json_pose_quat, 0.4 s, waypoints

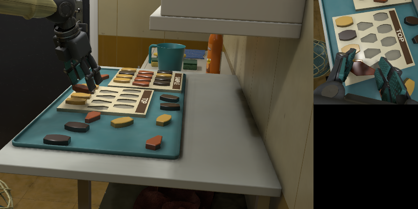R 674 -132 90, 13 41 -90, 93 -36 -3, 57. Camera 1108 -1146 390, -20 92 -32, 97 23 5
{"arm": {"position": [0.674, -0.132, 0.090], "rotation": [0.138, -0.807, -0.547, -0.174], "gripper": 0.057}}

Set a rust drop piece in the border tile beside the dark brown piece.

{"arm": {"position": [0.687, -0.028, 0.080], "rotation": [0.182, -0.701, -0.675, -0.141], "gripper": 0.049}}
